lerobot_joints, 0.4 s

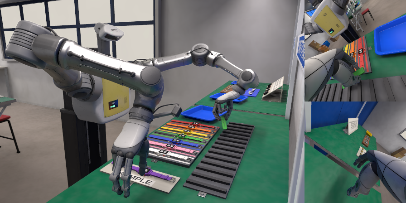R joints 116 84 -124 95 -99 88 -63, 554 -512 109, 0 0 -100, 0 -100 0, 77, tips 11 4 134, 26 98 136, 7 98 136, -11 43 71. L joints 100 53 -119 66 -31 93 36, 609 237 63, 2 -3 -100, 93 37 1, 15, tips 16 -35 134, 26 -66 135, 7 -67 135, -11 -47 60. Torso joints 570. Base. Camera 851 -956 444, -47 85 -24, 88 48 -1
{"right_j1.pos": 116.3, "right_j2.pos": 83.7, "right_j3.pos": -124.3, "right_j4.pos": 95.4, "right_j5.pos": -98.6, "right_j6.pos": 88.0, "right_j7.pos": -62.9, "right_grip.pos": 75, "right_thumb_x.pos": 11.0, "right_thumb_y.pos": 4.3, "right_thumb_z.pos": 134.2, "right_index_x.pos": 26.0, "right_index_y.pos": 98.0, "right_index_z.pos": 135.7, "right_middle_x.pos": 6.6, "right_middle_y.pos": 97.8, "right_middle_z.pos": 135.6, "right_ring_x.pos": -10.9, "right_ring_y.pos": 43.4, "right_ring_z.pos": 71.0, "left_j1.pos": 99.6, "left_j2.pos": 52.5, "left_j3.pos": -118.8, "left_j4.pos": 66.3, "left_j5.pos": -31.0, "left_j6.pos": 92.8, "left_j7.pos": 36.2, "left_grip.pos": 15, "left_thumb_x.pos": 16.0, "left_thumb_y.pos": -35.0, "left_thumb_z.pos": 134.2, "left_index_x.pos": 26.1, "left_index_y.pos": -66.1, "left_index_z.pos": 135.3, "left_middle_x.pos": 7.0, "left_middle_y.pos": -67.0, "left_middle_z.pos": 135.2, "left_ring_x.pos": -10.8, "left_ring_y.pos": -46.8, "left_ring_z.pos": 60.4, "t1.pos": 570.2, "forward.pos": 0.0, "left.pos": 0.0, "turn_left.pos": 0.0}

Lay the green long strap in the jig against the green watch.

{"right_j1.pos": 116.2, "right_j2.pos": 83.7, "right_j3.pos": -124.4, "right_j4.pos": 95.5, "right_j5.pos": -98.6, "right_j6.pos": 87.9, "right_j7.pos": -62.8, "right_grip.pos": 75, "right_thumb_x.pos": 11.5, "right_thumb_y.pos": 5.0, "right_thumb_z.pos": 134.4, "right_index_x.pos": 26.0, "right_index_y.pos": 98.2, "right_index_z.pos": 135.7, "right_middle_x.pos": 6.6, "right_middle_y.pos": 98.0, "right_middle_z.pos": 135.6, "right_ring_x.pos": -10.9, "right_ring_y.pos": 44.1, "right_ring_z.pos": 70.6, "left_j1.pos": 105.3, "left_j2.pos": 45.7, "left_j3.pos": -115.6, "left_j4.pos": 82.5, "left_j5.pos": -44.3, "left_j6.pos": 95.1, "left_j7.pos": 19.3, "left_grip.pos": 1, "left_thumb_x.pos": 16.8, "left_thumb_y.pos": -46.2, "left_thumb_z.pos": 130.9, "left_index_x.pos": 25.0, "left_index_y.pos": -60.3, "left_index_z.pos": 133.7, "left_middle_x.pos": 6.7, "left_middle_y.pos": -62.1, "left_middle_z.pos": 133.3, "left_ring_x.pos": -10.8, "left_ring_y.pos": -46.2, "left_ring_z.pos": 60.7, "t1.pos": 571.3, "forward.pos": 0.0, "left.pos": 0.0, "turn_left.pos": 0.0}
